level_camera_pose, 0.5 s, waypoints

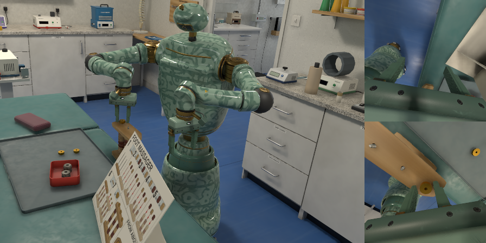R -216 584 1430, 0 100 1, -100 0 5, 36. L 48 567 1158, 1 100 -1, -82 0 -57, 88. Base. Camera 1463, 3 37 93, 100 -8 0
R446646607500600501400500505036 L512642539501600499418500443088 B500500500

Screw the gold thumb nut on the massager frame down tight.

R446646607499600501431500427036
